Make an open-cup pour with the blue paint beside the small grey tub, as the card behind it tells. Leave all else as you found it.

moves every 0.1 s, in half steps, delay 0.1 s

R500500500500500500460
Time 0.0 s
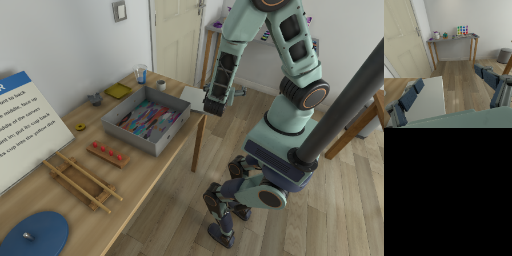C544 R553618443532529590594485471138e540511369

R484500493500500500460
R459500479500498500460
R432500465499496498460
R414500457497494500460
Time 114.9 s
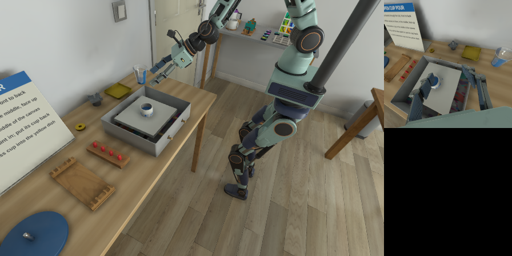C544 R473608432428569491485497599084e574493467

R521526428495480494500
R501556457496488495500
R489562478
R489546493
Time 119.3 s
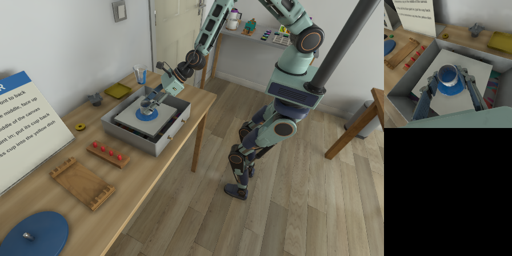C544 R465634417432571482474500597053e554516468

R497440505
R482438525500502500500
R463448546500506500500
R445478569500508500500
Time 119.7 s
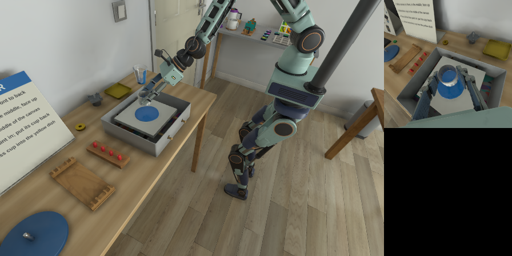C544 R463622421432571483476500597053e560508466

R437508581500510500500
R431522589500510500500
R431522589500510500500
R431520589501510502500
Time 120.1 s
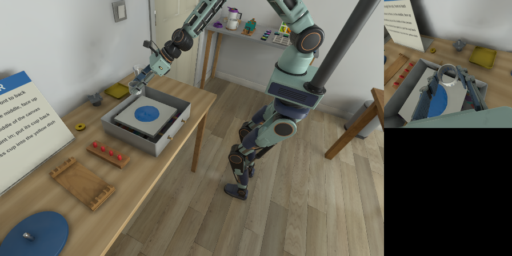C544 R449623438431571487482501598053e558510468

R432520588501512502500
R432520588500512500500
R433518585500510500500
R433520585501510502500
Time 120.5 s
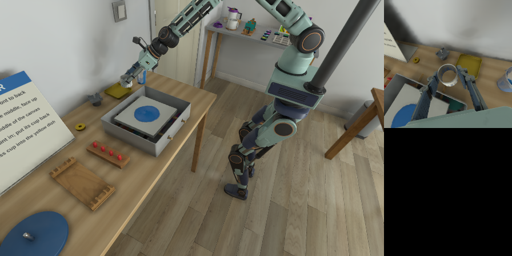C544 R432628460430572493491501600053e550523466

R433524585501512502500
R444536570498510501500
R460546549500508503500
R479552528
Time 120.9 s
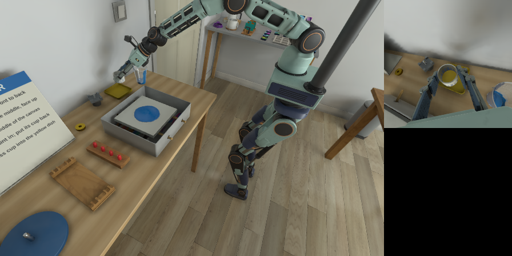C544 R420635475430571498497501600053e544539464

R492548509501502502500
R498528501
hold
hold
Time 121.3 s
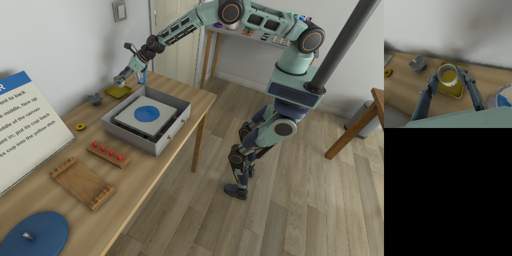C544 R419642476430571498498500600053e542545466

hold
hold
hold
hold
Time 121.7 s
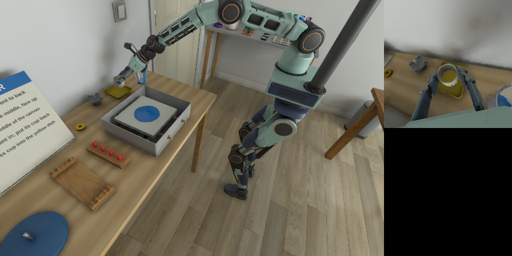C544 R419642476430571499498500600053e542544466

R498502501
R494506499
R493510498
R495510497
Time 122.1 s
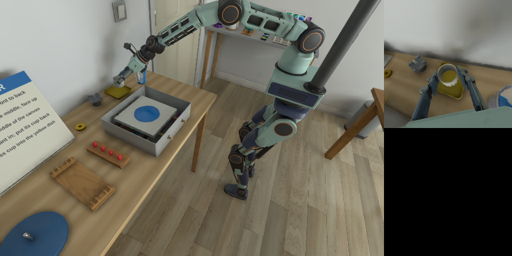C544 R418643476430571499498500600053e542545465

R494508499
R493508498
R493510498
R493510498
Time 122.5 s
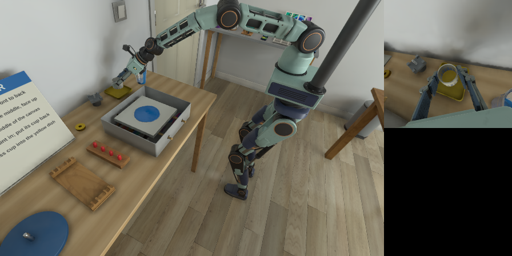C544 R417645475430571498498500600053e541549464

R493508498
R493508498
R493510498
R493508498
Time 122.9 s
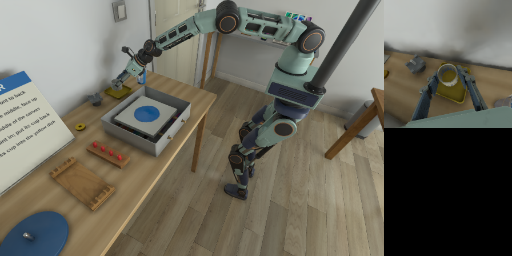C544 R415647475430571499498500600053e541554463

R495510497
R496510498
R497508500
R498506501
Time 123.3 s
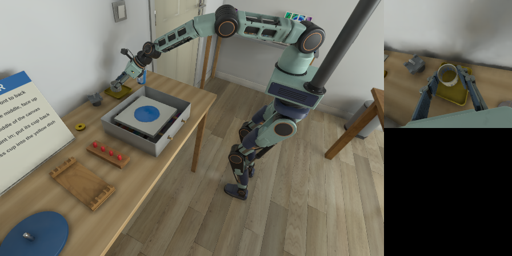C544 R415649474430571499498500600053e540557463

R501508502
R501508502
R500508500
R500508500
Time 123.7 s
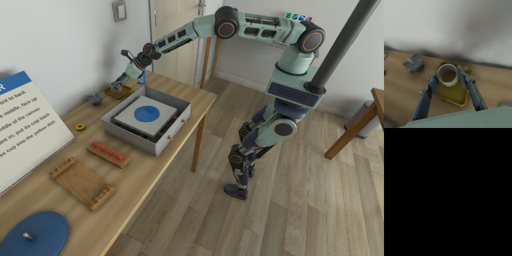C544 R415650475430571499498500600053e540558463

R500508500
R500506500
R500508500
R500508500
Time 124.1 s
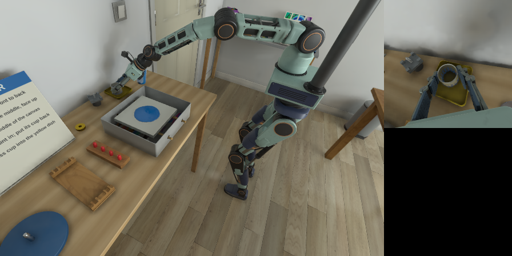C544 R415652475430571499498500600053e540559463

R500508500
R500500500
hold
hold
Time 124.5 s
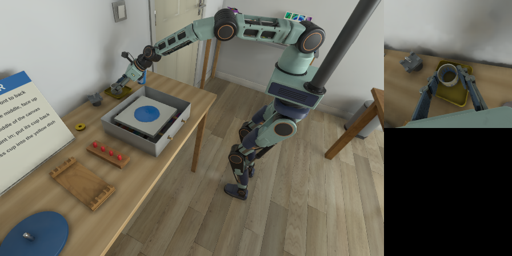C544 R415653475429571499498500600053e540560464

hold
hold
hold
R500500500500500500513
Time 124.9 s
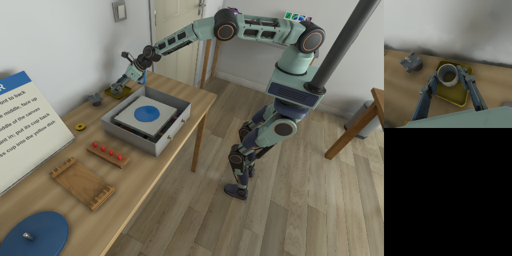C544 R415653475430571499498500600053e540560464

hold
hold
hold
hold
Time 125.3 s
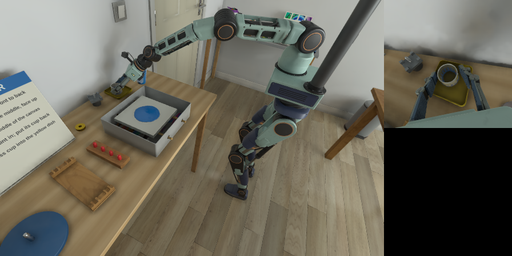C544 R415653475430571499498500600066e540560464

hold
R507474499
R516448500
R530428501
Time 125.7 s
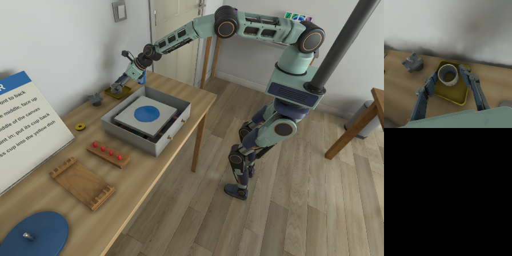C544 R416647475429571499498500600066e541553464

R544426503
R557424502
R565428503
R562434500
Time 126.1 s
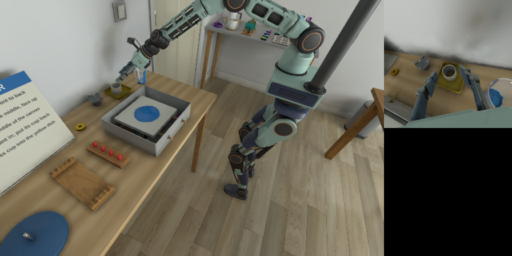C544 R425633475429570499498500600066e545535467

R554444502
R541458502
R531470503
R517486502
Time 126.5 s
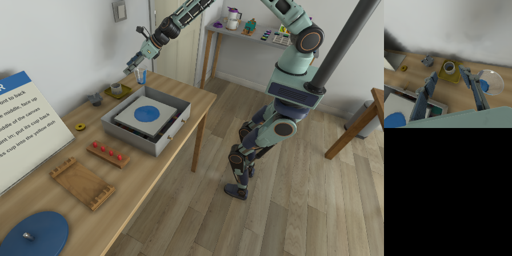C544 R437621475429571499498500600066e555515475

R506496501
hold
hold
hold
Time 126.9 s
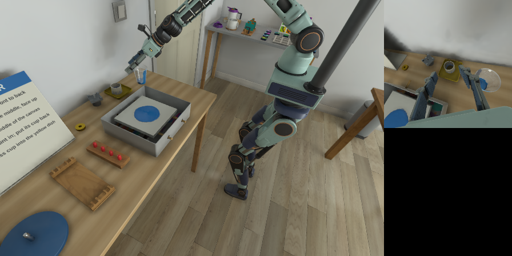C544 R437620475429571499498500600066e555514475

hold
hold
hold
hold
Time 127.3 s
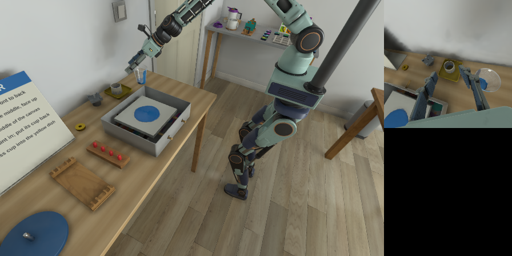C544 R437620475430571499498500600066e555515475

hold
hold
hold
hold
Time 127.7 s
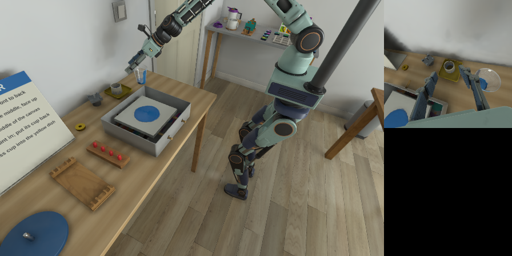C544 R437620475430571499498500600066e555515475

hold
hold
hold
hold
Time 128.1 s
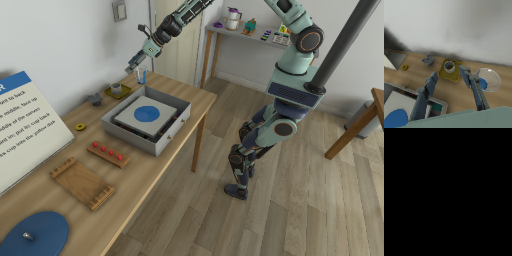C544 R437620475430571499498500600066e555515475

done
